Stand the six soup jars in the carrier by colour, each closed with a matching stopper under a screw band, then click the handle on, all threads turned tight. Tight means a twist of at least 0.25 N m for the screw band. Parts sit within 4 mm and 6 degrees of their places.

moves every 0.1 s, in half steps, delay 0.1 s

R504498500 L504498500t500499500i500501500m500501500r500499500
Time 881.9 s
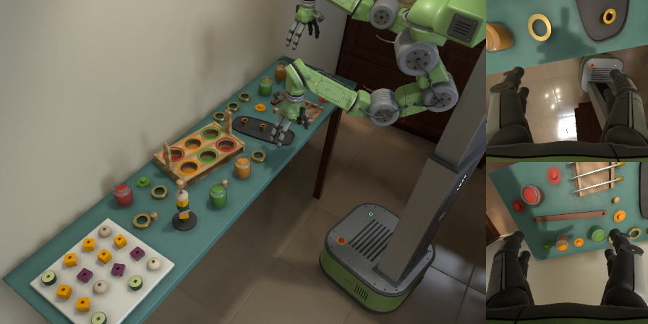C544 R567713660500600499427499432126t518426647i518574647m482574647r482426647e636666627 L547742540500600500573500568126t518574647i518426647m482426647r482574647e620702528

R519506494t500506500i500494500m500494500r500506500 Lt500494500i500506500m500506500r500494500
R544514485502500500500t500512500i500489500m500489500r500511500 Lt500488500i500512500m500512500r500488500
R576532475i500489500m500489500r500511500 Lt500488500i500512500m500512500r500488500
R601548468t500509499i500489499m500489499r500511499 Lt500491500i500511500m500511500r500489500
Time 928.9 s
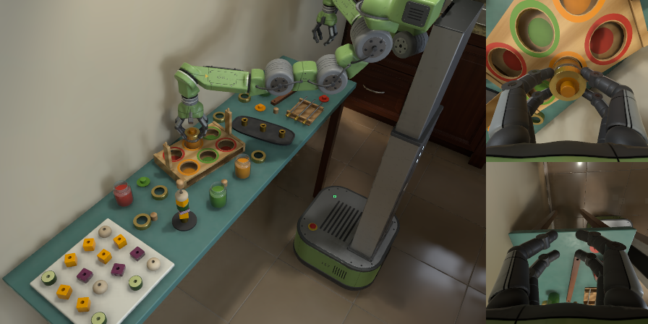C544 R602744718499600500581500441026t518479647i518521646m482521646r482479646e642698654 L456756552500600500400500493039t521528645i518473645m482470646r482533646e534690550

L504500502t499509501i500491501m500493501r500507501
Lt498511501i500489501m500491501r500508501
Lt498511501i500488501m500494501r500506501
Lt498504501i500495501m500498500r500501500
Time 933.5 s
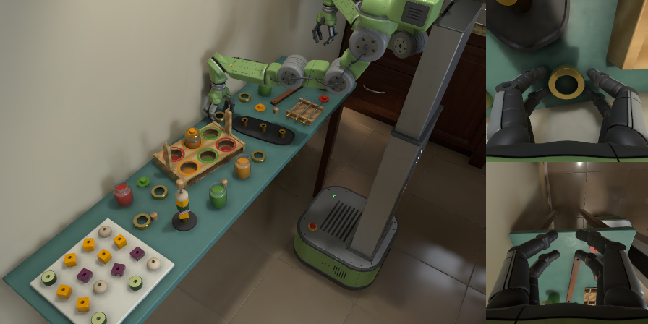C544 R602744719500600500581500441026t518479647i518521646m482521646r482479646e642698654 L480775604501600501424501435061t519538646i518462646m482462646r482538647e549698572

L502500498
Lt500497500i500503500m500503500r500497500
Lt500492500i500508500m500508500r500492500
Lt500488500i500512500m500512500r500488500
Lt500488500i500512500m500512500r500488500
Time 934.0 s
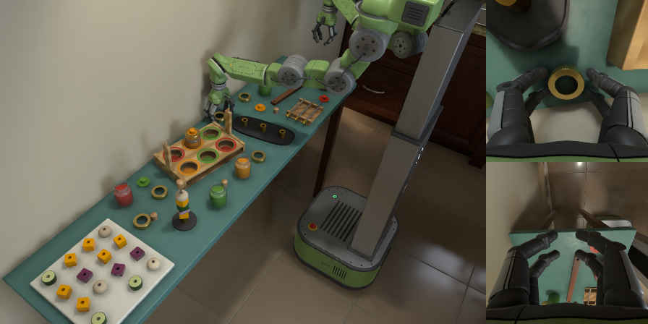C544 R602744718500600500581500441026t518479647i518521646m482521646r482479646e642698654 L480775604501600501424501435056t519535646i518464646m482464647r482536647e549698572

Lt500492498i500512497m500512497r500487497
Lt500481493i500530489m500530489r500470489
Lt500469486i500545477m500546476r500454476
Lt499467484i500547475m500548474r500452473
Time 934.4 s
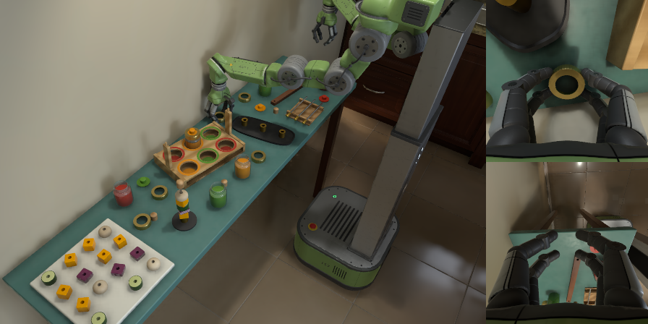C544 R602744718499600500581500441026t518479647i518521646m482521646r482479646e642698654 L480775604501600501424501435041t519528646i518471646m482471646r482529647e549698572

Li500546476r500453474
Lt499468485
Lm500547476
Lt499469486r500454476
hold
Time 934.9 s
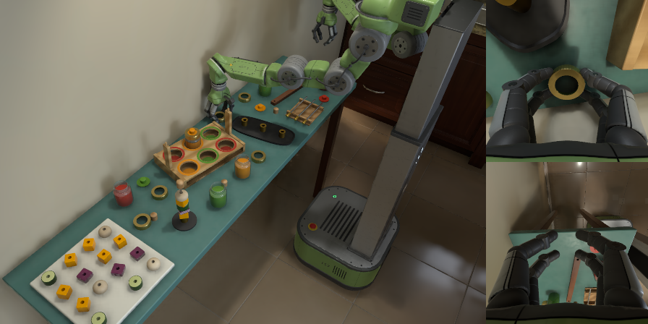C544 R602744718500600500581500441026t518479647i518521646m482521646r482479646e642698654 L480775604501600501424501435039t520526645i518472646m482472646r482528646e549698572

hold
L502494500500498500500
L506470503500490500500
L516446512500474500500
L533428526500442500500
L549424540500414500500
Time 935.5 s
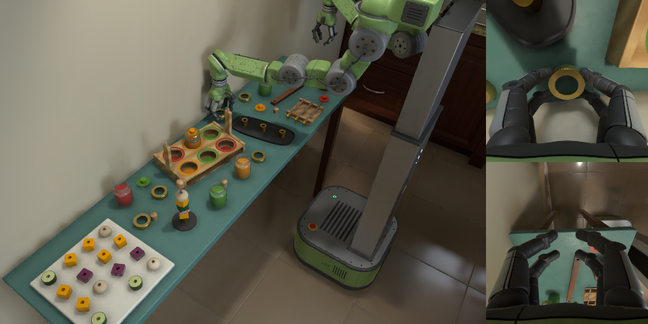C544 R602744718500600500581500441026t518479647i518521646m482521646r482479646e642698654 L481770605500600501430501428039t520526645i518472646m482472646r482528646e550696572

L558432549500398498500e534478516
L560444551500392498500e530486517
Re498500502 L558458551500392498500e528488517
L556462552500392498500
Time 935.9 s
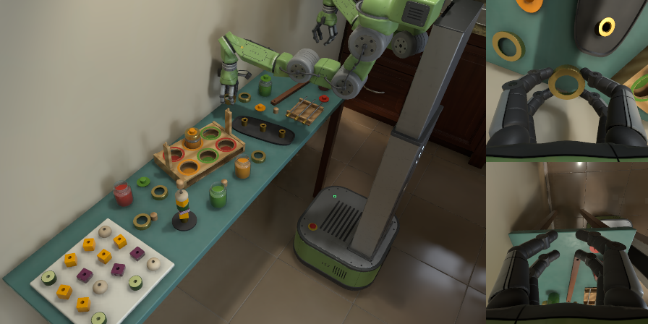C544 R602744718500600500581500441026t518479647i518521646m482521646r482479646e642698654 L491756614499600501489501401039t520526645i518472646m482472646r482528646e558692574

L558468549500394498500e524490517
L558468549500392498500e524492517
Re498502502 L558474549502392498500e522492518
L556474550502392498500
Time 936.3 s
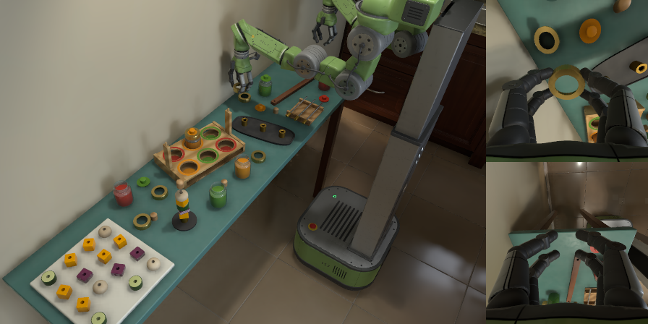C544 R602745718500600500581500441026t518479647i518521646m482521646r482479646e642698654 L503750625500600500561500420039t520526645i518472646m482472646r482528646e564690577

L558480547500394498500e520492518
L556480548500392498500i501546476m501547475e518496520
L556484550500392498500e518500520
L556484550502392500500e519494522
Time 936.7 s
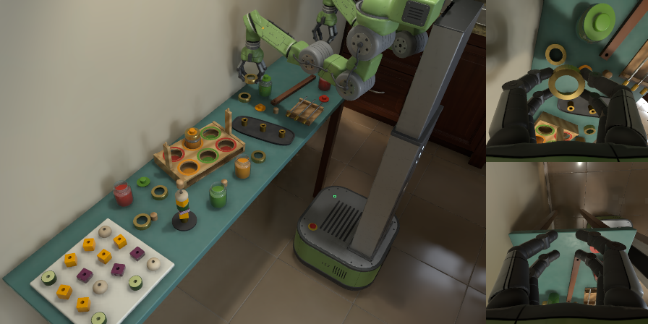C544 R602745719500600500581500441026t518479647i518521646m482521646r482479646e642699654 L514745635500600500599500484039t520526645i518472645m482472646r482528646e569688581

L558488549500394500500e519498522
Re500492500 L556492546500396500500e517500522
Re500494500 L547498539502410498500e513496521
Re498498502 L536502530502428498500e510492515
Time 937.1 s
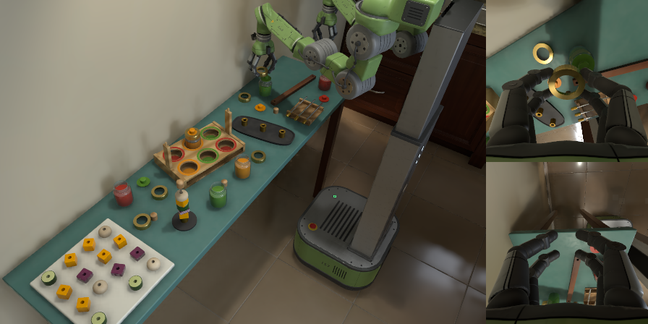C544 R602744719500600500581500441026t518479647i518521646m482521646r482479646e642698654 L526743646500600500583500555039t520526645i518472645m482472646r482528646e573687585

L524508519500454500500
L513508511500474500500
L506506501i501546476m501547475r501454476
L502502498502496500500i501546476m501547475r501454476
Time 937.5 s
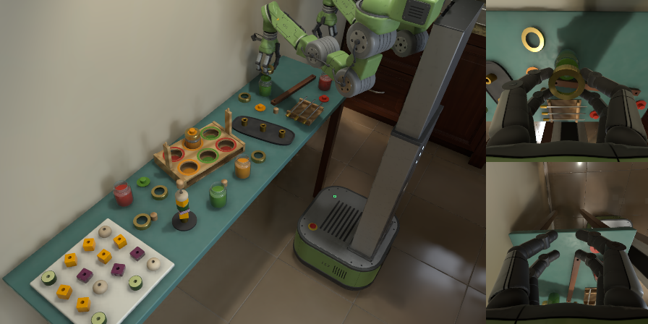C544 R602744719499600500581500441026t518479647i518521646m482521646r482479646e642698654 L531744651500600500558500582039t520526645i518472645m482472646r482528646e575686587

Li501546476m501547475r501454476
Li501546476m501547475r501454476
Li501546476m501547475r501454476
Li501546476m501547475r501454476
